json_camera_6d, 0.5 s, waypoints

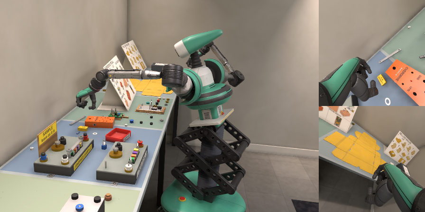R 261 -290 2422, -4 95 32, -94 -15 30, 16, tips 17 25 107, 17 68 108, 6 43 74, -10 40 66, -22 39 60. L -367 19 1585, -5 94 33, 95 14 -26, 11, tips 17 -28 106, 17 -66 108, 7 -43 74, -10 -40 66, -21 -39 60. Base. Camera 663, 5 -94 -33
{"right": {"position": [0.261, -0.290, 2.422], "rotation": [-0.334, 0.292, -0.896, -0.942, -0.146, 0.304], "gripper": 0.016, "thumb": [0.017, 0.025, 0.107], "index": [0.017, 0.068, 0.108], "middle": [0.006, 0.043, 0.074], "ring": [-0.010, 0.040, 0.066], "little": [-0.022, 0.039, 0.060]}, "left": {"position": [-0.367, 0.019, 1.585], "rotation": [0.293, -0.299, 0.908, 0.955, 0.140, -0.262], "gripper": 0.011, "thumb": [0.017, -0.028, 0.106], "index": [0.017, -0.066, 0.108], "middle": [0.007, -0.043, 0.074], "ring": [-0.010, -0.040, 0.066], "little": [-0.021, -0.039, 0.060]}, "base": [0.000, 0.000, 0.000]}

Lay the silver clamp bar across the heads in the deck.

{"right": {"position": [0.261, -0.290, 2.422], "rotation": [-0.334, 0.291, -0.896, -0.942, -0.146, 0.304], "gripper": 0.016, "thumb": [0.018, 0.024, 0.107], "index": [0.017, 0.068, 0.108], "middle": [0.006, 0.043, 0.074], "ring": [-0.010, 0.041, 0.065], "little": [-0.021, 0.039, 0.059]}, "left": {"position": [-0.434, 0.018, 1.686], "rotation": [0.330, -0.293, 0.897, 0.943, 0.152, -0.297], "gripper": 0.011, "thumb": [0.018, -0.028, 0.106], "index": [0.017, -0.066, 0.108], "middle": [0.007, -0.043, 0.074], "ring": [-0.010, -0.041, 0.066], "little": [-0.021, -0.038, 0.060]}, "base": [0.000, 0.000, 0.000]}
